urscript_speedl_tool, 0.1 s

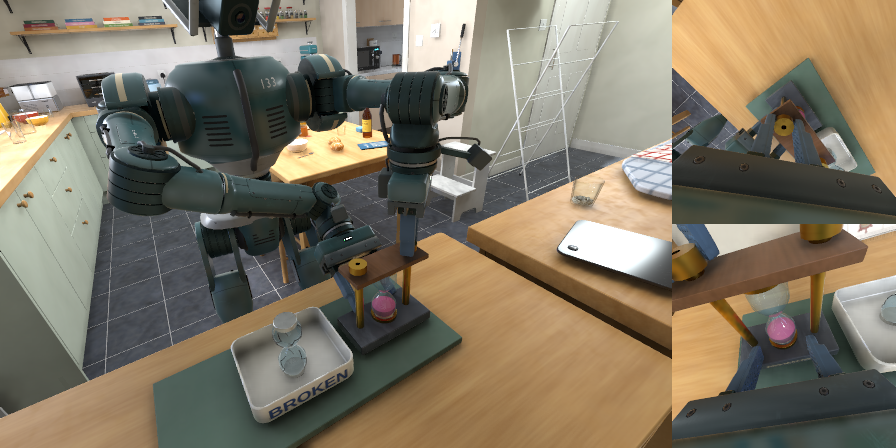R 37 391 431, 41 55 -73, -87 0 -49, 61. L 94 280 427, 0 100 0, -33 0 -94, 25. Base. Camera 437, -3 49 87, 100 7 0

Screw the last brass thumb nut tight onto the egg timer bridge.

speedl(in_tool([0.000, 0.000, 0.000, 0.00, 0.00, 0.00]), a=5) # right
rq_move(114) # right
speedl(in_tool([0.000, 0.000, 0.000, 0.00, 0.00, 0.00]), a=5) # left
rq_move(151) # left
set_base([0.000, 0.000, 0.00])
